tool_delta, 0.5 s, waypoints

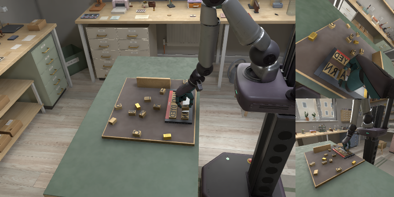R 135 829 980, 14 99 -2, -98 14 17, 19, tips 15 24 124, 15 70 125, 7 45 62, -10 43 56, -22 42 51. Base. Camera 901, -4 62 79, 100 7 0

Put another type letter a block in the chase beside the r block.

R499500508500500500486t501513497i502487497m500500500r500500500l500500500 B500499500
